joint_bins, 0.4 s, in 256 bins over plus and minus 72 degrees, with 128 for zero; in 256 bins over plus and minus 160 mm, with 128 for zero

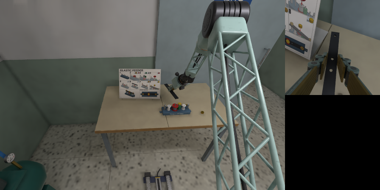R joints 12 56 94 109 16 48, 1050 -137 933, 60 13 -79, 23 -97 2, 31. Torso joints 230. Camera 65 205 1670, 78 -5 -63, -6 -100 0

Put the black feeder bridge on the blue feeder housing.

139 126 128 83 152 132 0 128
